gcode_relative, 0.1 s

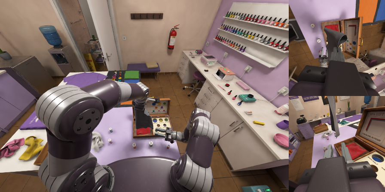R 370 -130 979, 32 94 -12, 95 -32 -1, 29. L 412 -11 1254, 31 0 -95, 91 -31 29, 3. Base. Camera 23 -7 1756, 70 -4 -71, -6 -100 0

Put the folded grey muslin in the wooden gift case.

T1 G91 G1 X2.3 Y0.3 Z-2.2 A2.7 B-1.0 C0.8 S29.2
T2 G91 G1 X0.0 Y0.0 Z0.0 A0.0 B0.0 C0.0 S5.2
